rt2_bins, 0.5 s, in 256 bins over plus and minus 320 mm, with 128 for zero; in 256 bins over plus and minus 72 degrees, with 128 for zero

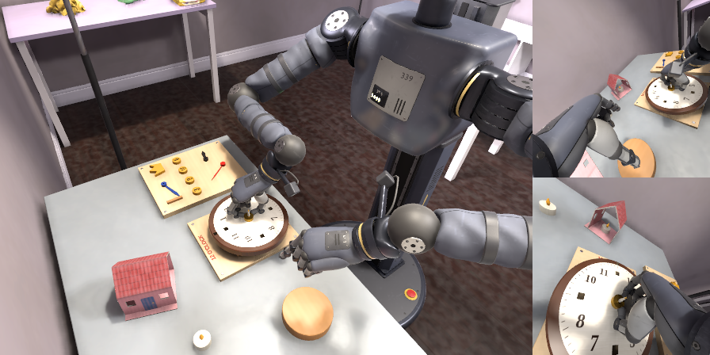R 470 -90 28, 1 0 -100, 91 -40 1, 5, tips 15 33 106, 18 60 107, 7 45 62, -10 43 56, -22 42 51. L 486 160 156, -1 -27 -96, -79 59 -16, 64, tips 15 7 124, 15 -99 126, 6 -44 74, -10 -40 66, -22 -39 59. Base. Camera 787 428 726, -43 -60 -68, -82 57 1

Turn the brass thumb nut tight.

0 128 129 128 128 128 128 199 128 123 129 127 133 128 128 128 131 128 127 130 128 127 129 128 128 128 128 128 128 84 128 128 128 128 128 128 128 128 128 128 128 128 128 128 128 128 128 128
